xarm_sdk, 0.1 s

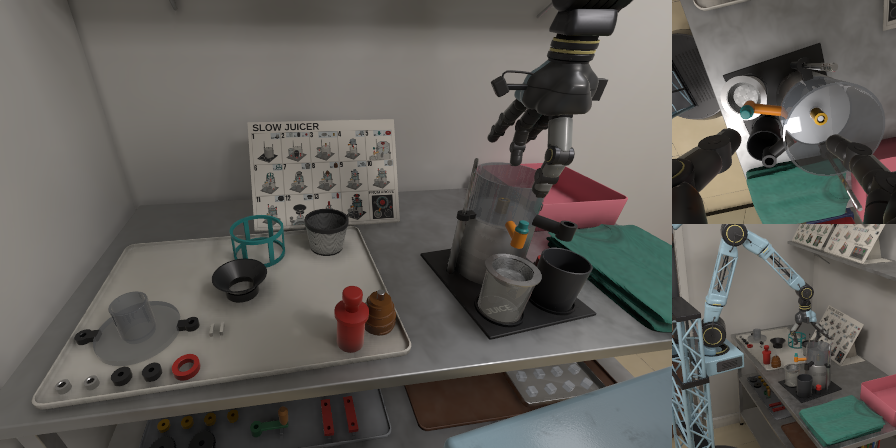R 533 -158 285, 6 -2 -100, 93 -36 7, 93, tips 0 -59 176, 30 124 157, 0 57 178, -30 123 159. Camera 83 333 500, 83 -24 -51, -28 -96 1
arm.set_servo_cartesian([532.6, -157.8, 285.1, 176.0, 0.0, 68.6])
arm.set_gripper_position(518)
arm.move_thumb(0.0, -59.0, 175.8)
arm.move_index(30.3, 124.5, 156.9)
arm.move_middle(0.0, 57.2, 178.1)
arm.move_ring(-30.3, 122.7, 158.9)

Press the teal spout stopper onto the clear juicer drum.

arm.set_servo_cartesian([536.1, -160.0, 257.9, 175.5, 0.0, 64.0])
arm.set_gripper_position(524)
arm.move_thumb(0.0, -59.6, 175.8)
arm.move_index(30.3, 123.8, 157.8)
arm.move_middle(0.0, 56.8, 178.3)
arm.move_ring(-30.3, 124.7, 156.9)
